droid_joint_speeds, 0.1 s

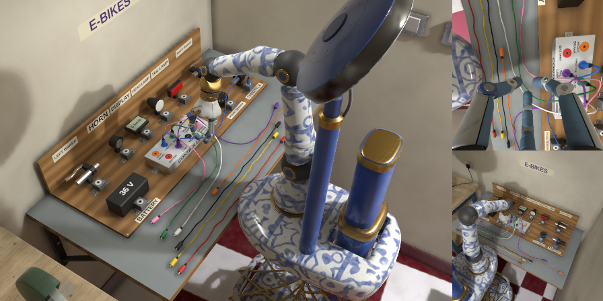R joints 8 4 -1 119 17 61 16, 406 12 162, 0 26 -97, 83 -54 -14, 21, tips 0 -19 147, 16 10 147, -16 9 147. Torso joints 505. Base. Camera -337 1016 1387, 38 -58 -72, -84 -54 -1

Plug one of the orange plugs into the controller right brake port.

[-0.09, -0.25, 0.03, 0.43, 0.04, -0.22, 1.37, 0.85, 0.000, 0.000, 0.000, 0.000, 0.000, 0.000, 0.000, 0.000, 0.000, 0.000, 0.000, 0.000, 0.00]
